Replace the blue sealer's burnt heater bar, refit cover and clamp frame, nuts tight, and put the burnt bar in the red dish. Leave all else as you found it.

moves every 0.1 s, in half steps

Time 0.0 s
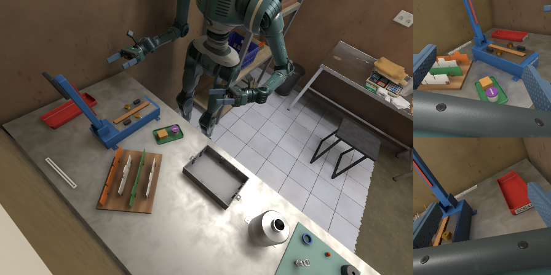C553 R421647452442506419424530557110e489647563 L531631405402506483487542590110e630629474

hold
B500501502
B501505506
B503511513
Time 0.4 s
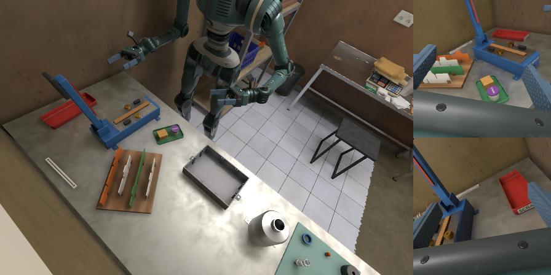C553 R422647450443506418423530556110e489647562 L533631404402506482486542590110e631629474

B504516520
B505521526
B505526531
B506530535
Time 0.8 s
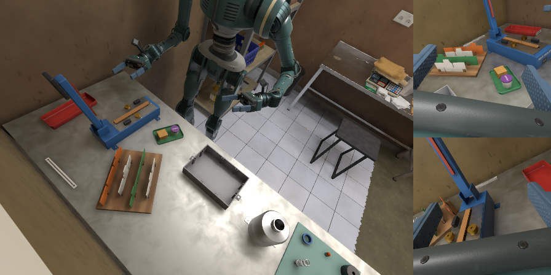C553 R435647433449506414419530550110e492647551 L549631396404506474479542588110e639629474

B506533540
B507535543
B507536544
B507537545
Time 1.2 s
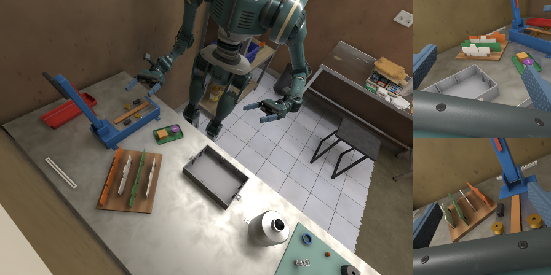C553 R457647408461506408413530539110e498647534 L576631386408506462468542585110e655629475

B507537546
B507537545
B507535543
B507533540
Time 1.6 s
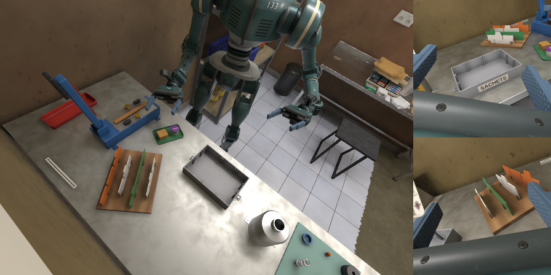C553 R483647386473506404408530527110e508647516 L604631380413506450457542580110e670629479

B506530537
B506527532
B505522527
B504517521
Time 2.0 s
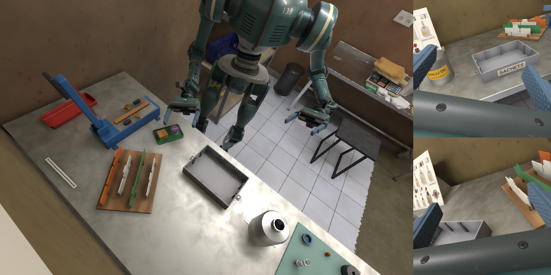C553 R503647373482506402406529519110e516647503 L623631377418506443450542576110e682629482

B502512515
B501506508
hold
hold
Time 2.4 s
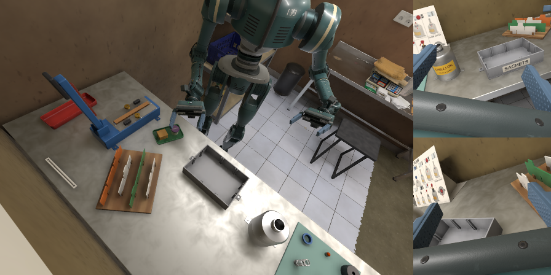C553 R507647370484506401406530517110e519647500 L628631377420506441448542575110e685629484

hold
hold
hold
hold
R503494495498498500500
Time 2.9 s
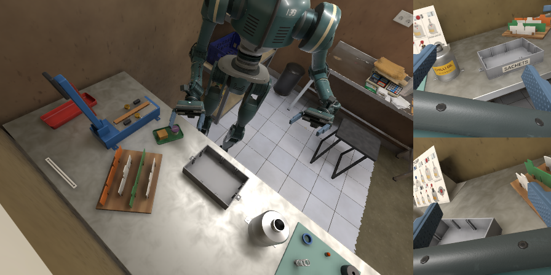C553 R507647370484506401406530517110e518647500 L628631377420506441448542575110e685629484

R510484490494496501500
R517474482490492500500
R524462475485486499500
R533450469482482501500
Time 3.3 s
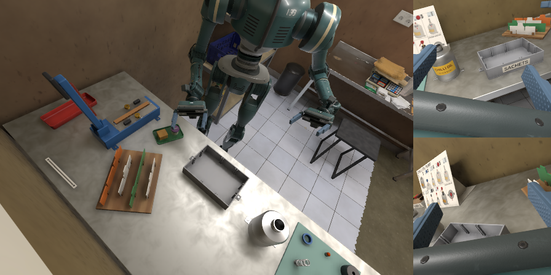C553 R511642367490499400405530509110e516647497 L628631377420506441448542575110e685629484

R543442467480478502500
R554436465478472500500
R561432468476466503500
R568428473476460505500e441486448
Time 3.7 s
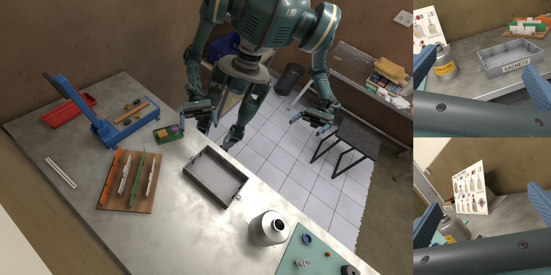C553 R520630361506485401405529489110e509646488 L628631377420506441448542575110e685629484

R575432477479454506500e440482444
R580440484483448509500e440476440
R580452495488446512500e437468439
R578466503495444517500e433460438
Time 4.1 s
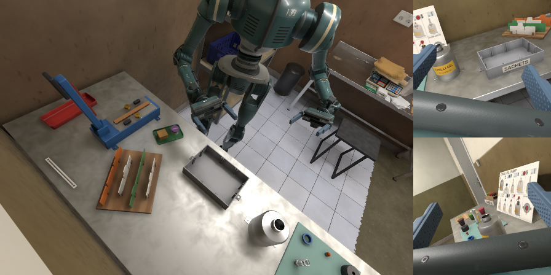C553 R538615357545473415416518449110e496641476 L628631377420506441448542575110e685629484

R569484509504444522500e433452438
R554502514514446528500e431444440
R534516518521448533500e434434444
R518516517523456534500e438428445
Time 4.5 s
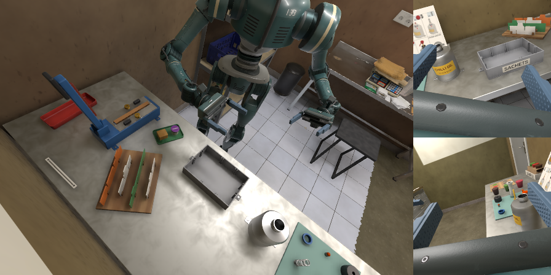C553 R551615359579491439440509421110e482630463 L628631377420506441448542575110e685629484

R503508516523462534500
R487504515525470536500
R468504514528478539500
R447506512533484543500
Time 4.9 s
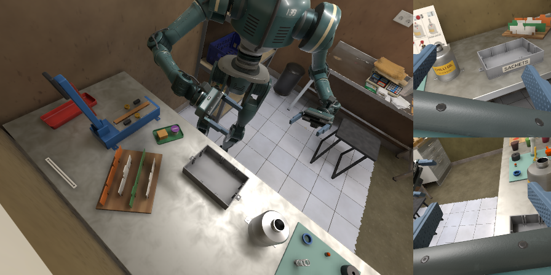C553 R549616362589520458456511411110e471613454 L628631377420506441448542575110e685629484

R427506510535492542500e455408476
R408502510535502544500e457404486
R392494513535510546500e461408497
R379486515537518544500e466412505
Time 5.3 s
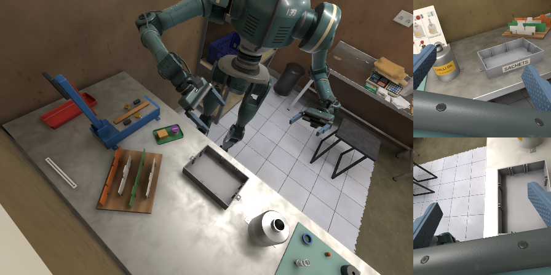C553 R529617365575560471451520415110e462594451 L628631377420506441448542575110e685629484

R369480519537526542500e469416516
R362470523534532540500e474422521
R359462531534538536500e477428527
R363456539531542533500e479430530
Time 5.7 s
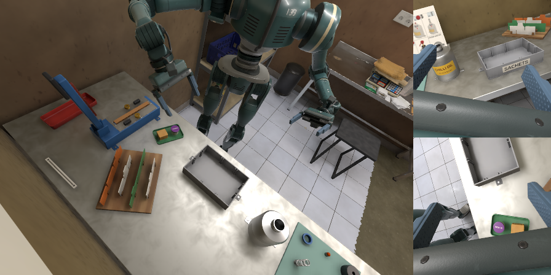C553 R504612369551583476431522431110e456577455 L628631377420506441448542575110e685629484

R364452547528546531500e483438538
R372450553526548528500e485448540
R383450557525548522500e489454537
R392450562522546518500e491460536
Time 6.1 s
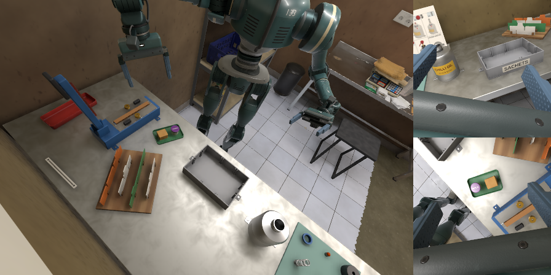C553 R473601381521596482406515469110e452566464 L628631377420506441448542575110e685629484

R402452564520546517500e492466542
R415458567517544515500e493476536
R425460565516542511500e495482536
R435466562514540508500e496482531
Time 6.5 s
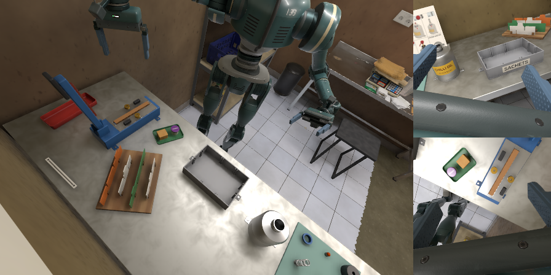C553 R454591395507599490400507503110e451560472 L628631377420506441448542575110e685629484

R446472557511536506500e496490533
R455476553509530506500e497490525
R464480546509526504500
R471484538507522503500
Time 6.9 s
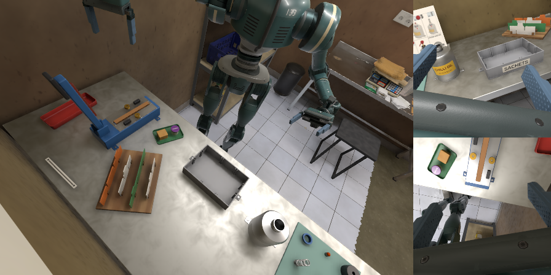C553 R444586406502600496403503524110e450558479 L628631377420506441448542575110e685629484

R479488529507516503500
R484492521504512501500
R492496514502508502500
R497498507
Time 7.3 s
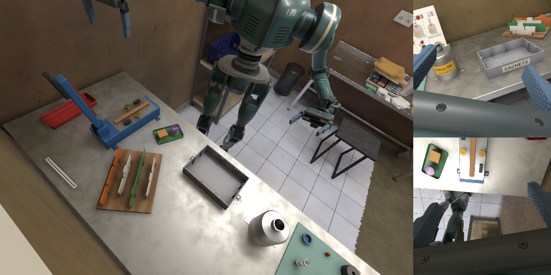C553 R440584412500600500407500536110e450559481 L628631377420506441448542575110e685629484

hold
hold
hold
R500504500 L500502500
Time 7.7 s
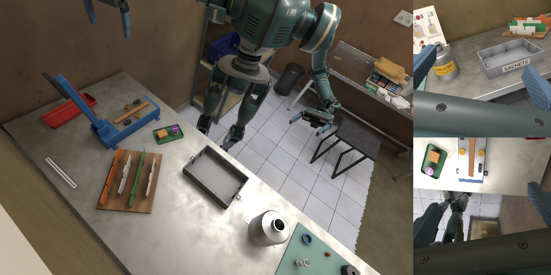C553 R440583412500600500407500536110e450559481 L628631377420506441448542575110e685629484

R500510500e500502500 L500510500e500508500
R500518500e500512500 L500518500e500518500
R500524498e502524498 L500526500e500528500
R500534500e500534498 L500532500e500536500
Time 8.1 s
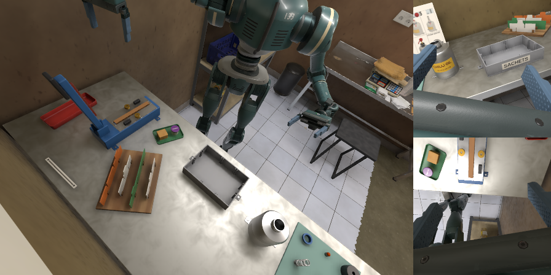C553 R440588412500600500407500536110e450561481 L628635377420506441448542575110e685632484

R500542500e500540500 L500540500e500542500
R500548500e500544500 L500548500e498544500
R500552500e498546502 L500554500e494546501
R500548500e500544500 L500550500e496544501
